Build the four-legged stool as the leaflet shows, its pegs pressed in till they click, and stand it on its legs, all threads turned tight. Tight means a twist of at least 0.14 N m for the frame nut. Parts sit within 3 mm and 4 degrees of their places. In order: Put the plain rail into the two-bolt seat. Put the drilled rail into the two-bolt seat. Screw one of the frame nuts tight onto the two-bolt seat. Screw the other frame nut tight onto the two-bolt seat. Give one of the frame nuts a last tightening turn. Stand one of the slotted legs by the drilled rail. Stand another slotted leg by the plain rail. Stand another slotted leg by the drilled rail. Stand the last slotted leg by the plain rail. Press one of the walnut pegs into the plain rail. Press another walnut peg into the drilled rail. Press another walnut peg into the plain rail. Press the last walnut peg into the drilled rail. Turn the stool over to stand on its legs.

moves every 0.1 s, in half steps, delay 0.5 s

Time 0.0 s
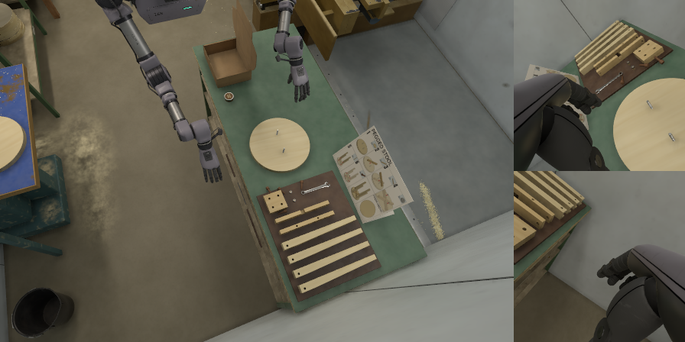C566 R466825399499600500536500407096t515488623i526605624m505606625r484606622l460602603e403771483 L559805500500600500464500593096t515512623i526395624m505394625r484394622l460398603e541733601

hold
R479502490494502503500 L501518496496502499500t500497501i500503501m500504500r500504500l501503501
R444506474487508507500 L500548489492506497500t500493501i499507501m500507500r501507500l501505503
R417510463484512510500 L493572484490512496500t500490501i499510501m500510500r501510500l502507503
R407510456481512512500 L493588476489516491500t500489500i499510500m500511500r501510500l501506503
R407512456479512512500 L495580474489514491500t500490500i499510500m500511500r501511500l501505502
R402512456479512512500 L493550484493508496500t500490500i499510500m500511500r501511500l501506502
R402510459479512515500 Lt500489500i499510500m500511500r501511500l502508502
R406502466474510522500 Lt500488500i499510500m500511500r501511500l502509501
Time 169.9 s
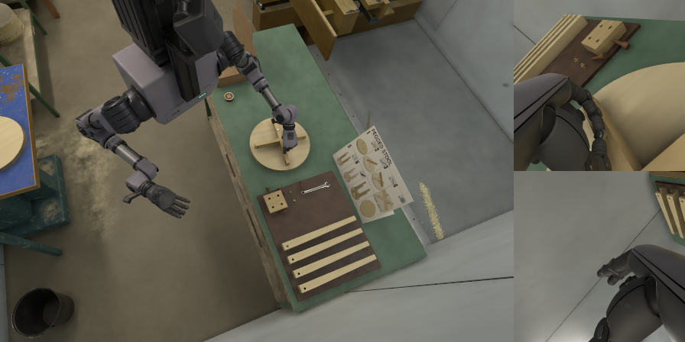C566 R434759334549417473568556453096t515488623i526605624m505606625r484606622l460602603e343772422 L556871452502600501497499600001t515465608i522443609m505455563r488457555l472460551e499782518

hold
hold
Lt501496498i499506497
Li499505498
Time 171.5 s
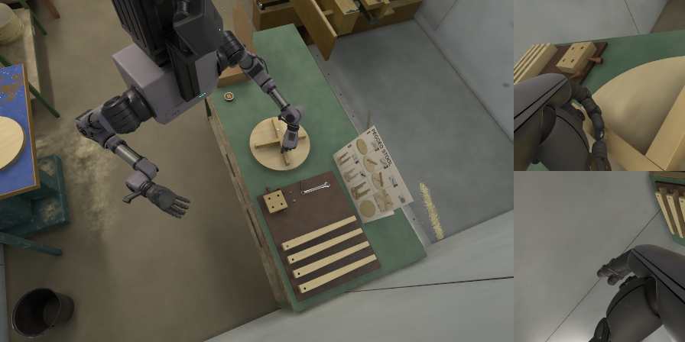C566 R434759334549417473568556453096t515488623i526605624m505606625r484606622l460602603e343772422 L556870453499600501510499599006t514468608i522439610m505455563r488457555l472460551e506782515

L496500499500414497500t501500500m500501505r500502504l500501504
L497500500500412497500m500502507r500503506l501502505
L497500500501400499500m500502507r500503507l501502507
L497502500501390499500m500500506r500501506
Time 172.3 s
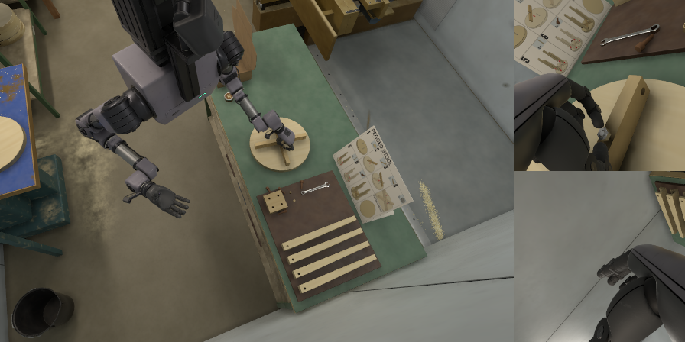C566 R434759335549417472568556453096t515488623i526605624m505606625r484606622l460602603e343772422 L555870454499600499405499530008t515470608i522438609m505456568r489460560l473462555e475789510

L497498494504382501500
L497500494503386503500
L497502494501382501500
L499502496503394503500
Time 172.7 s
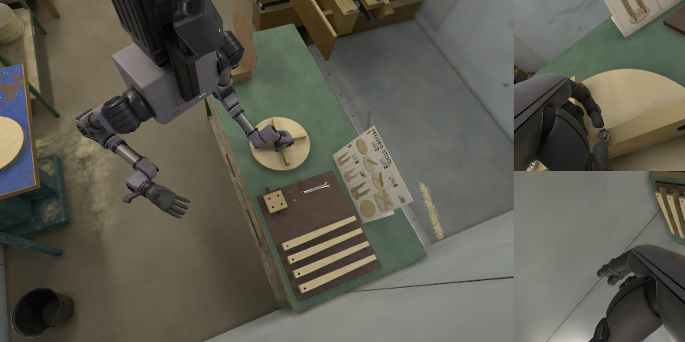C566 R434759334549417472568556453096t515488623i526605624m505606625r484606622l460602603e343772422 L554870454500600499416499446007t515470608i522438609m505457574r489460566l473462559e471796491

L501500496503436503500
hold
hold
hold
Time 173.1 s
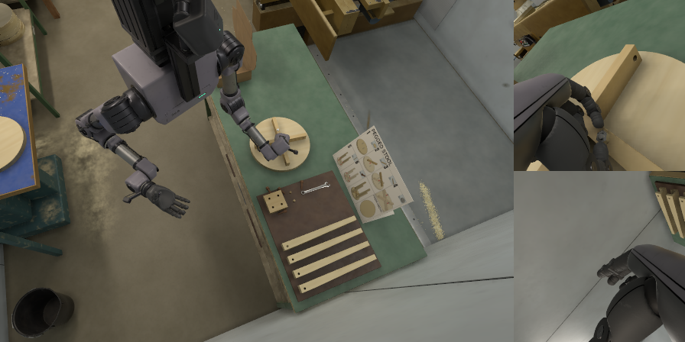C566 R434759334549417472568556453096t515488623i526605624m505606625r484606622l460602603e343772422 L554871453501600498487499401007t515470608i522438609m505457574r489460566l473462559e483799474

L500500500500506500500t501498500i500502500
L499502501500512500500t500495500i499505500
L497502503500520500500
L500500503500530500500t500501500i500505500
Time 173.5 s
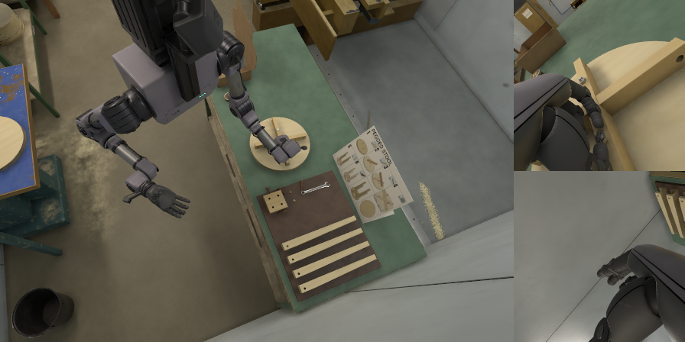C566 R434759335549417472568556453096t515488623i526605624m505606625r484606622l460602603e343772422 L554871453500600500526500403007t515470608i522438609m505457574r489460566l473462559e494798468

L500500503500542500500i499505500
L500502503500554500500t501499499i500501499
L500502503500580500500t501493498i500503498m500500498r500500498l500500498
L503500503499604499500t501490496i500505496m500500497r500500497
